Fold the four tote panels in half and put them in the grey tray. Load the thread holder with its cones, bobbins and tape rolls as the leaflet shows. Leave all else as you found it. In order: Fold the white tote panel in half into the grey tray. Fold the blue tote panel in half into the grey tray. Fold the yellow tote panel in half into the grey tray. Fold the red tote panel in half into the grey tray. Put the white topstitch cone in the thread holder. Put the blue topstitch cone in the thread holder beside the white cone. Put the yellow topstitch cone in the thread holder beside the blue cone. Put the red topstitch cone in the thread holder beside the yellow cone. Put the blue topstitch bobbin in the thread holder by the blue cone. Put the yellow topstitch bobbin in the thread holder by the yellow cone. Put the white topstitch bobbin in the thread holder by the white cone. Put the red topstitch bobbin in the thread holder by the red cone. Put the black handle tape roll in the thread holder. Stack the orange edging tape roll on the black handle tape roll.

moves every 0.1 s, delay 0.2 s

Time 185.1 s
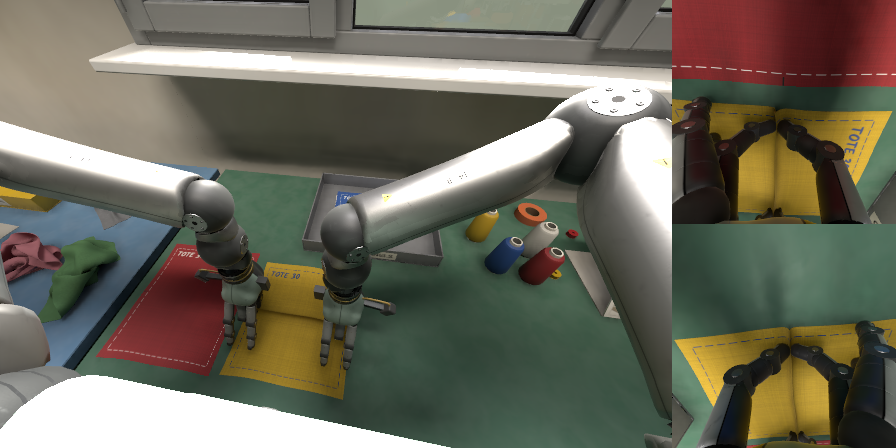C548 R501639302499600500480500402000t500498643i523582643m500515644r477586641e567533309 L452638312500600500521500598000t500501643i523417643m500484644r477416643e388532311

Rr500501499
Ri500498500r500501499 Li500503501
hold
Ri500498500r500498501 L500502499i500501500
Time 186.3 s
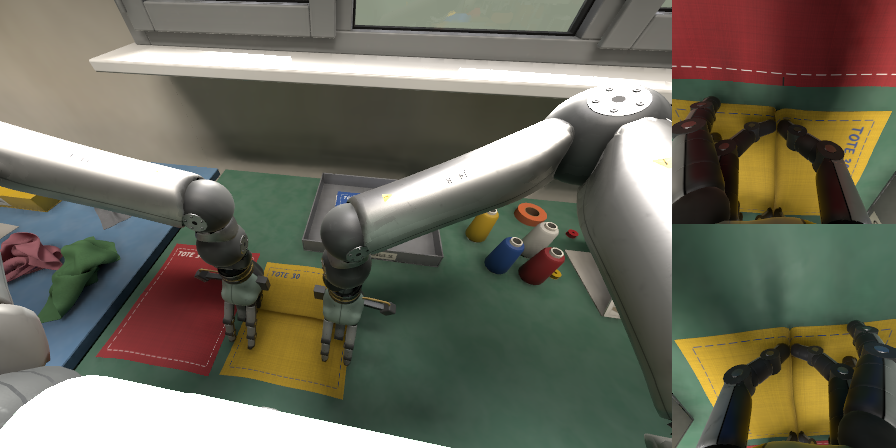C548 R501639302499600500480499402000t500498643i523577645m500515644r477578645e567533309 L452638312500600499521501598000t500501643i523422645m500484644r477416643e388532311

R500491498 L501490499
R499482499 L501482499
R499476499 L501476499t500481488m500528486
R500473499 L502473499
R501470500500500499500 L503470499
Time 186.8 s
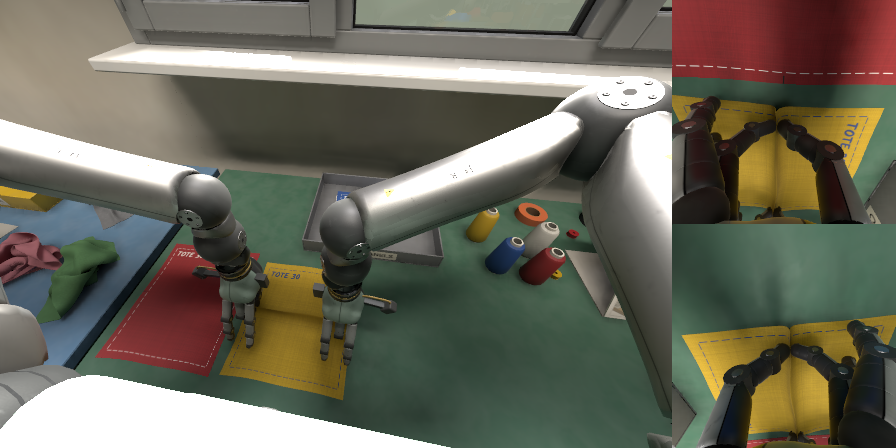C548 R501633301499600499480499402000t500498643i523577645m500515644r477578645e568529308 L452633312500600499521501598000t500501643i523422645m500484644r477417643e386529309

R502469501 L504469500e500481491
R504469502 L505468502500499500500
R506469504500499500500e509475489 L506469503
R508470506e509467484 L508470504500499500500
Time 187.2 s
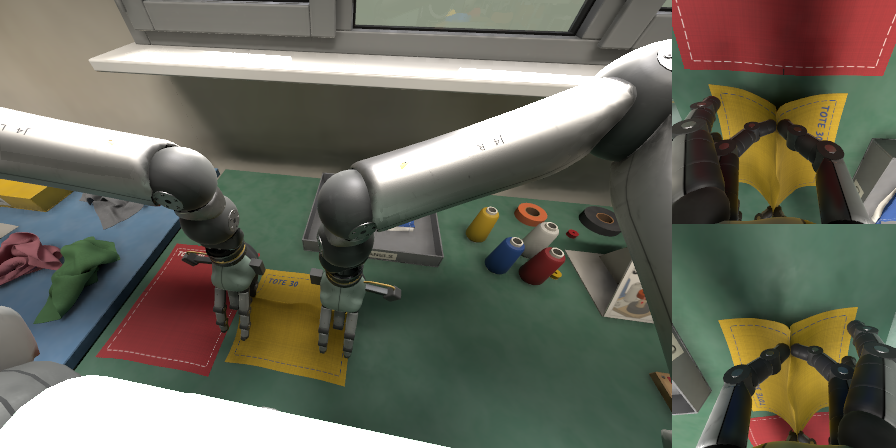C548 R501620302500600499480500402000t500498643i523577645m500515644r477578645e571520305 L453619312500600500520500598000t500501643i523422645m500484644r477417643e386521304

R510473507501499500500e510472484 L509473506501499501500
R512476509e512483488 L511477508501499501500
R514479513501499500500e514488490 L515479512502499500500e513484501
R517482516502499500500 L517481516502499499500e517479499
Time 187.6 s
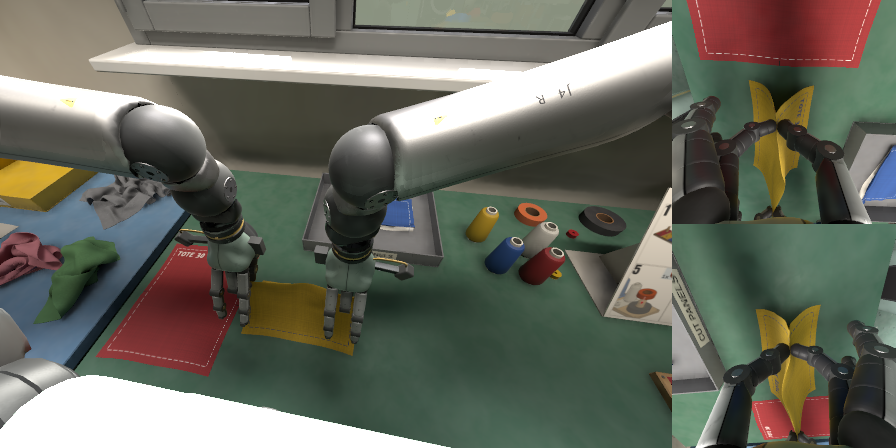C548 R505608305500600501481501402000t500498643i523577645m500515644r477578645e575509298 L456607315500600501519499598000t500501643i523422645m500485644r477417643e388514303

R519484518503499499500 L519483518502499499500e521481502
R521485519503499499500 L521485519503499500500e521486507
R521487519503500499500e514491489 L521488518504500500500e521490508
R521489519504500499500e511485485 L521489518504500499500e519492507
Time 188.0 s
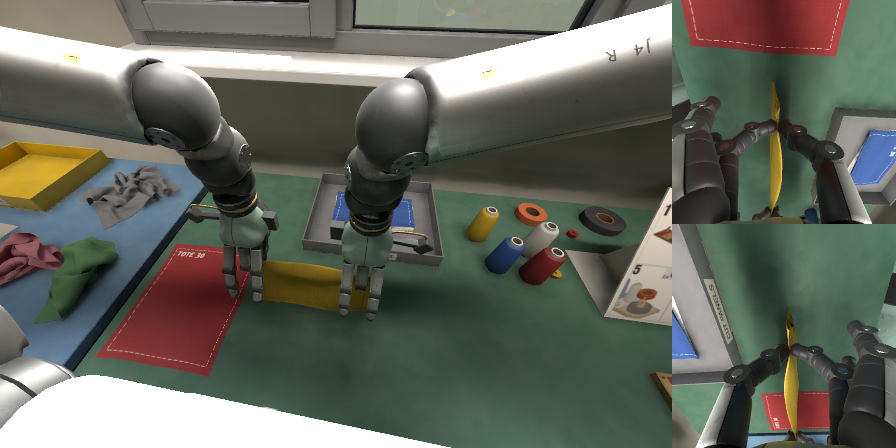C548 R512600313501600504483504402000t500498643i523577645m500515644r477578645e582505294 L464599322500600504517496598000t500501643i523422645m500485644r477417643e396506304

R522490518505500499500e511486485 L522490518505500499500
R524489517506500499500 L523490517506500499500
R525491517506500499500 L525491517506500499500
R525492518506500499500 L526491518505500499500
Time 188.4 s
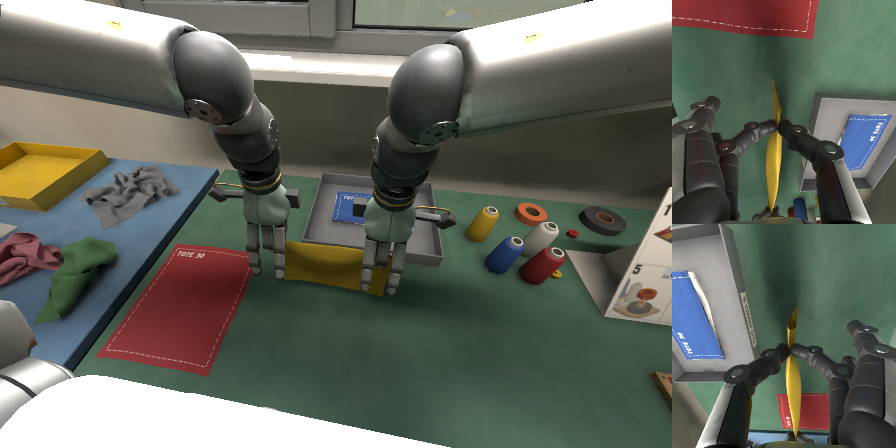C548 R522595322502600510483510402000t500498643i523577645m500515644r477578645e587499287 L473595331501600510517490598000t500501643i523422645m500485644r477417643e405502307

R524493518505500499500 L524493519505500499500
R522494519505500499500 L522494520506500499500
R520495520506500499500 L519496521506500499500
R517496522506500499500 L517497521506500499500e517498505
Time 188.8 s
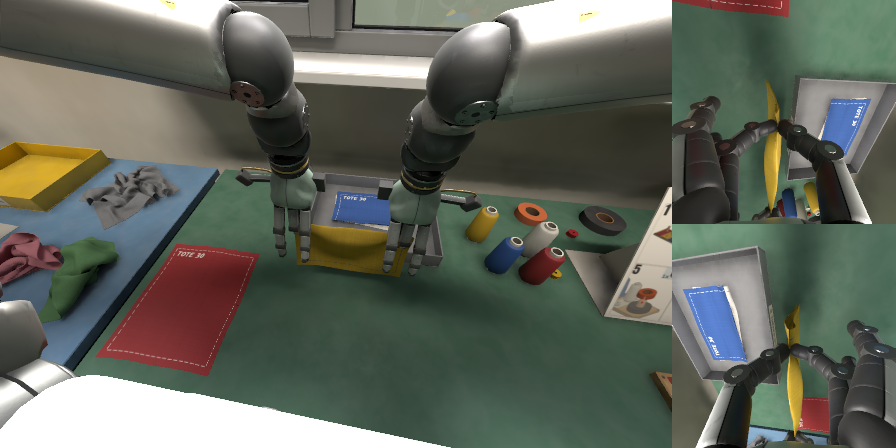C548 R532592330503598518483518403000t500498644i523577645m500514644r477578645e593499284 L484591339502598517517482597000t500501643i523422645m500485644r477417643e414500310

R514498523506500499500 L514498523506500498500e515499504
R513500524506500499500 L512499524506500499500
R512500525506500499500e500502502 L512500525506500499500
R511500526506500499500 L512500526506500499500
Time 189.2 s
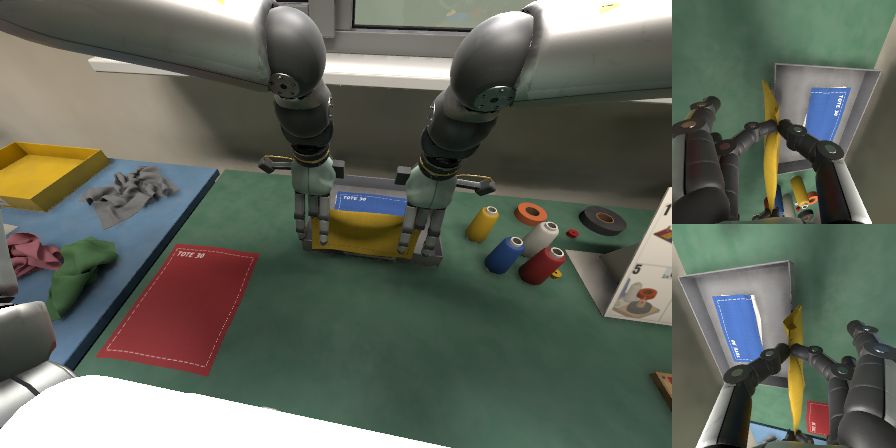C548 R540591341504596526484526405000t500498644i523577645m500514644r477578645e596501283 L491590350504597526516474595000t500501643i523422645m500485644r477417643e421500312

R511499526506500499500 L510499527506500499500
R511499527506500499500 L510499527506500499500
R510499528506500499500e500510508 L510500528506500499500e510510509
R508500528506500499500 L509500528506500498500
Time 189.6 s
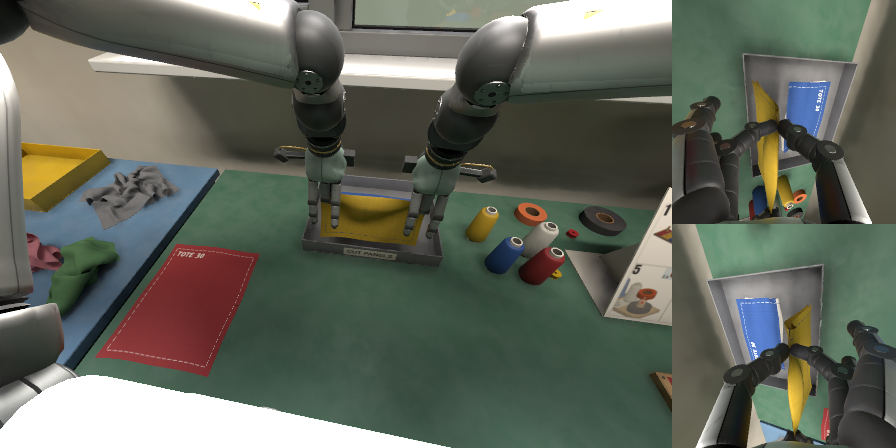C548 R545591353506594534484534407000t500498644i523577645m500514644r477578645e596502284 L496590362505594533516466593000t500501643i523422645m500485644r477417643e427502314

R507500529506500499500 L507499529506500498500
R506499528506500499500 L506499528506500499500
R505499527505500499500 L505500527506500499500m500527487
R505501527505500499500 L505501527505500499500
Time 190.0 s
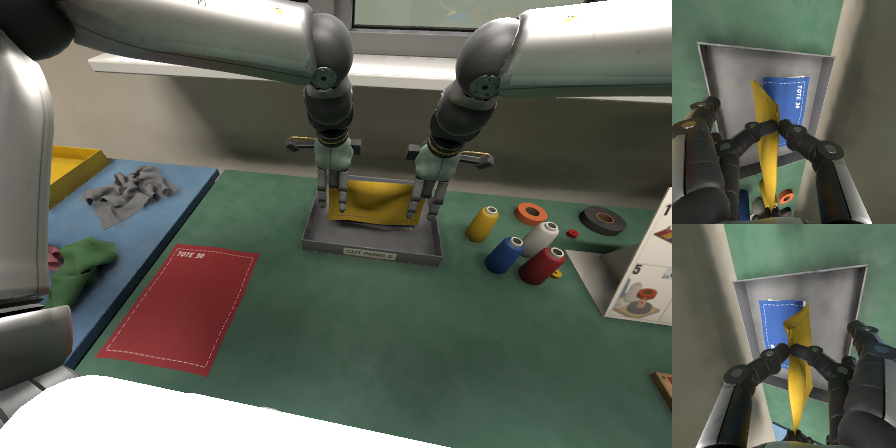C548 R549591366507591541485542410000t500498644i523577645m500514644r477578645e595506287 L500590375507591541515458590000t500501643i523422645m500485644r477417643e431505317

R505503528505500499500 L504503528505500500500
R504504528504500499500 L504504528504500500500
R504505527504500500500 L504504528504500499500t500480488
R504505528505500500500e490509511 L505506527505500499500e513510506
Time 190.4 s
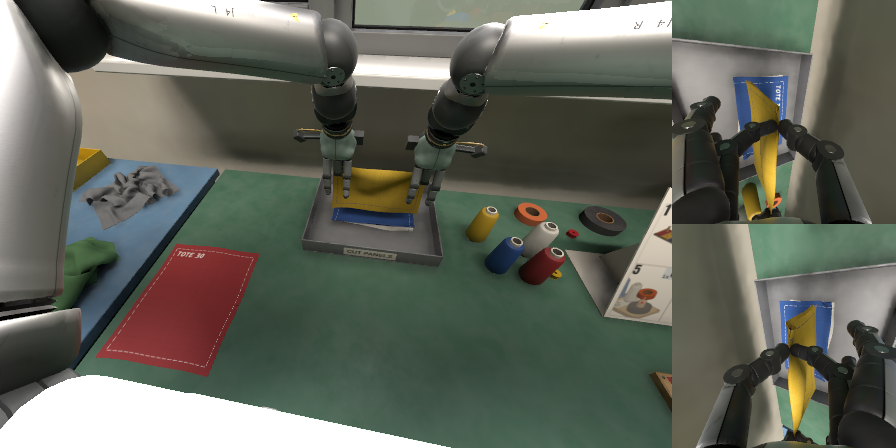C548 R551592379509588547485548414000t500498644i523577645m500514644r477578645e592509292 L503592388507588547515452587000t500501644i523422645m500485644r477417643e435509320

R505507528505500499500 L505507527505500499500e514511506
R505506527504500499500 L505507527504500499500e514513506
R504507525504500499500 L503507526504500499500
R504506522504500499500 L503506522504500499500
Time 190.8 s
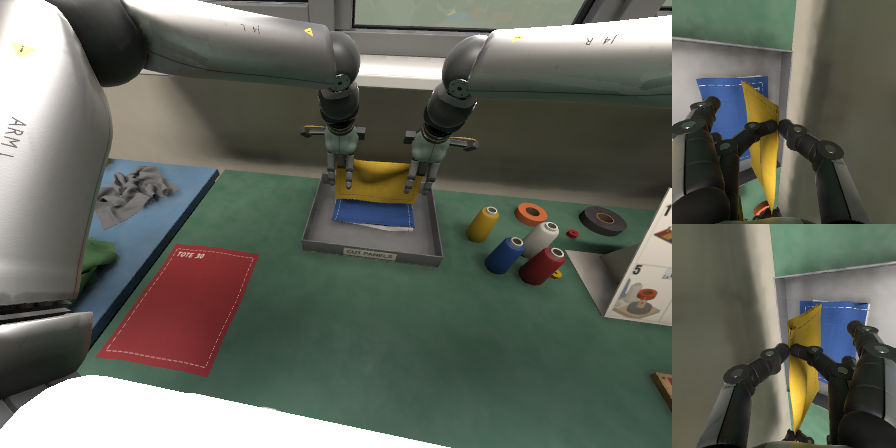C548 R553595392509585552486553416000t500498644i523577645m500514644r477578645e587513296 L505595401509585552514447584000t500501644i523422645m500485644r477417643e441513323

R503505516503500500500 L502505516503500500500
R502502511 L502503511502500500500
R501501505502500500500 L502501505
hold
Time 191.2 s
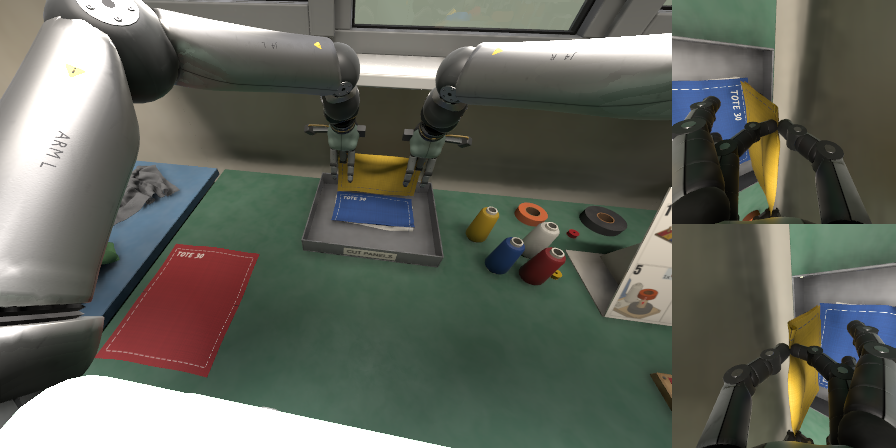C548 R555598401510583556486556419000t500498644i523577645m500514644r477578645e585517299 L506598410509583556514444581000t500501644i523422645m500485644r477417643e445517324

L499499498501500500500
hold
hold
hold
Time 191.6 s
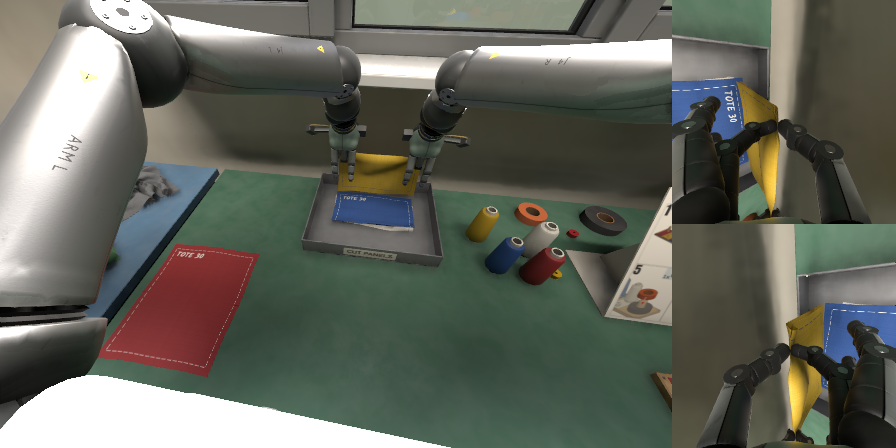C548 R555598402510582557486558419000t500498644i523577645m500514644r477578645e585518299 L507598411509582557514443581000t500501644i523422645m500485644r477417643e445518324

hold
hold
hold
L499499498
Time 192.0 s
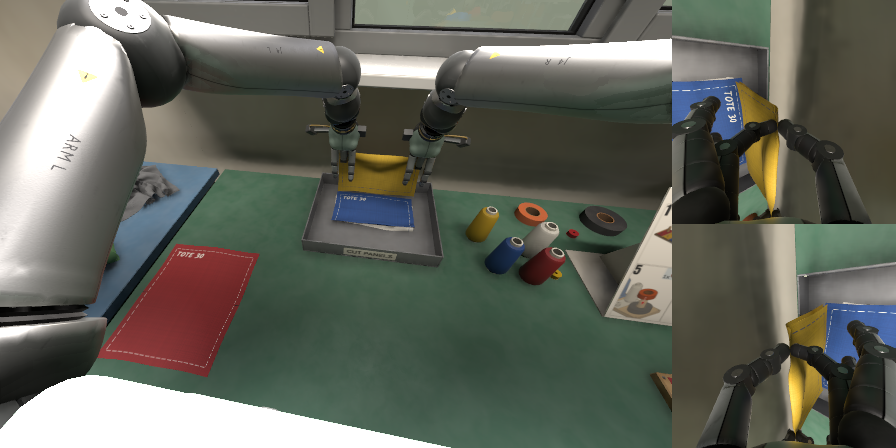C548 R555598402510582557486558419000t500498644i523577645m500514644r477578645e585518299 L507598411509582557514443581000t500501644i523422645m500485644r477417643e445518324

hold
hold
hold
hold
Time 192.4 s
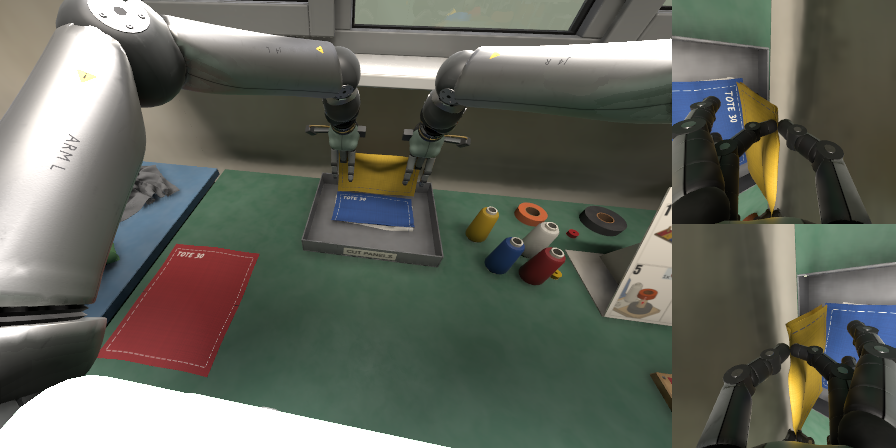C548 R555598402510582557486558419000t500498644i523577645m500514644r477578645e585518299 L506598411509582557514443581000t500501644i523422645m500485644r477417643e445518324

R499502500 L500502500
R499505500499500500500 L500505501
R499508500 L499508501499500499500
R499510499499500500500 L499510499498501499500
R499511495497500501500 L499511495497501500500
